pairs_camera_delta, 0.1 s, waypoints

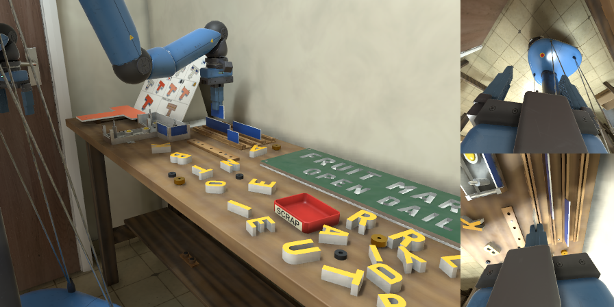R -41 -153 1254, 2 95 31, 81 -19 55, 2. L -678 -138 1236, 1 95 31, 95 10 -31, 94. Base. Camera 360, -1 -95 -32

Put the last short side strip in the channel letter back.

R: position x=-52 y=-6 z=+24 rotation rx=+0.4 ry=+0.0 rz=+0.4 grip=-1 | L: position x=+0 y=+0 z=+0 | base forward=+0 left=+0 turn_left=+0.0
